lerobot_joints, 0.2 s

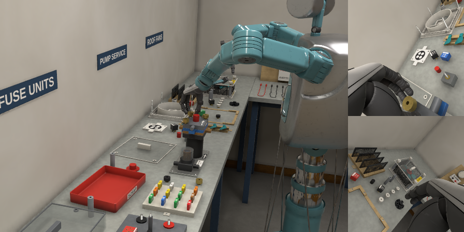R joints 111 62 -99 123 70 -115 129, 427 -361 270, 0 0 -100, 26 -97 0, 96, tips 15 -12 123, 24 105 124, 6 106 125. L joints 120 42 -130 113 62 -36 61, 511 163 182, 0 1 -100, -90 45 1, 30, tips 15 -25 124, 24 -69 125, 7 -70 125. Torso joints 327. Base. Camera 166 1733 699, 25 -92 -32, -96 -27 4
{"right_j1.pos": 110.6, "right_j2.pos": 61.6, "right_j3.pos": -98.9, "right_j4.pos": 122.6, "right_j5.pos": 70.1, "right_j6.pos": -114.9, "right_j7.pos": 129.1, "right_grip.pos": 100, "right_thumb_x.pos": 15.1, "right_thumb_y.pos": -12.0, "right_thumb_z.pos": 123.1, "right_index_x.pos": 24.0, "right_index_y.pos": 105.4, "right_index_z.pos": 124.3, "right_middle_x.pos": 6.2, "right_middle_y.pos": 106.3, "right_middle_z.pos": 125.3, "left_j1.pos": 120.0, "left_j2.pos": 42.1, "left_j3.pos": -130.4, "left_j4.pos": 112.7, "left_j5.pos": 61.8, "left_j6.pos": -36.5, "left_j7.pos": 60.6, "left_grip.pos": 31, "left_thumb_x.pos": 15.3, "left_thumb_y.pos": -24.5, "left_thumb_z.pos": 124.3, "left_index_x.pos": 24.0, "left_index_y.pos": -69.1, "left_index_z.pos": 125.1, "left_middle_x.pos": 6.5, "left_middle_y.pos": -69.5, "left_middle_z.pos": 125.0, "t1.pos": 327.4, "forward.pos": 0.0, "left.pos": 0.0, "turn_left.pos": 0.0}

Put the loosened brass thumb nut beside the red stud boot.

{"right_j1.pos": 110.8, "right_j2.pos": 61.6, "right_j3.pos": -98.8, "right_j4.pos": 122.7, "right_j5.pos": 70.2, "right_j6.pos": -115.1, "right_j7.pos": 129.1, "right_grip.pos": 100, "right_thumb_x.pos": 15.1, "right_thumb_y.pos": -12.0, "right_thumb_z.pos": 123.1, "right_index_x.pos": 24.1, "right_index_y.pos": 105.5, "right_index_z.pos": 124.3, "right_middle_x.pos": 6.1, "right_middle_y.pos": 106.3, "right_middle_z.pos": 125.3, "left_j1.pos": 123.6, "left_j2.pos": 41.2, "left_j3.pos": -136.3, "left_j4.pos": 108.1, "left_j5.pos": 82.7, "left_j6.pos": -24.2, "left_j7.pos": 29.9, "left_grip.pos": 31, "left_thumb_x.pos": 15.8, "left_thumb_y.pos": -24.8, "left_thumb_z.pos": 124.3, "left_index_x.pos": 24.0, "left_index_y.pos": -68.8, "left_index_z.pos": 125.1, "left_middle_x.pos": 6.2, "left_middle_y.pos": -70.2, "left_middle_z.pos": 125.0, "t1.pos": 326.5, "forward.pos": 0.0, "left.pos": -0.1, "turn_left.pos": 0.0}
